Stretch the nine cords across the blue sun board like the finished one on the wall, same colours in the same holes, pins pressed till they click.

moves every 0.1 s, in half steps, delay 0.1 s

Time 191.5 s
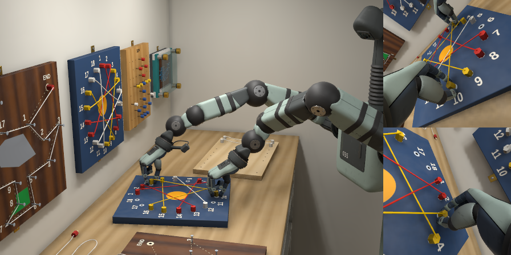C515 R466656643500600498408499460005t510527605i513551606m505538552r492536547e555588675 L519656617494600503599506515007t512473603i513445605m506464559r492467554e588572578

Rt501493500i499508499m500500502r500499504
Rt502495500m500499503r500498505 Lt502507501m500500502
Rt502498500i499506499m500499505r500498506 Lt502507502
Ri500500499m500499507r500499504
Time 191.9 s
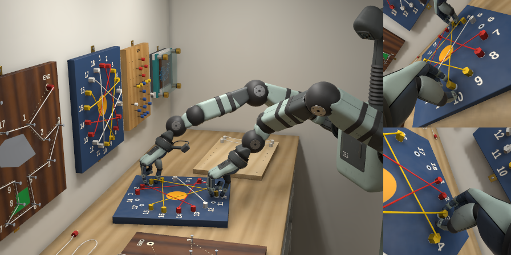C515 R466657643500600498408499460013t511522604i512558605m505538555r492534551e555588675 L519656617494600502599506515010t512476603i512444605m506464561r492466555e588572578

Rt501501500i500498500r500500503
R504496499t501501500m500500504r500500502 L504500501
R504492499t501501500i500498501 L504498501
R504486499m500500502 L504490501t503506501
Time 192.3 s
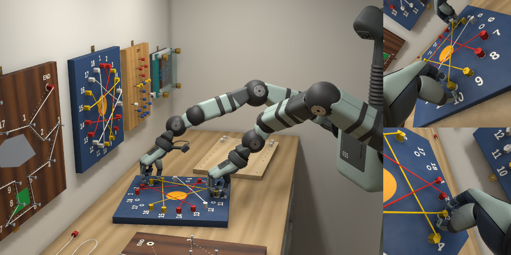C515 R466656643500600498408499460012t512522604i512557605m505537561r492534555e556588675 L519655617494600502599506515011t512477605i512444605m506464562r492466555e588572578

R504478499 L502480500
R504474499500500502500t500503500i500497500 L500472498498500500500t500494500i501504500
R502474500501500504500t500505500i501493500 L497474496496500499500t499491499i501505500
R502482502501500506500 L497482496496500499500t498491499i500505500
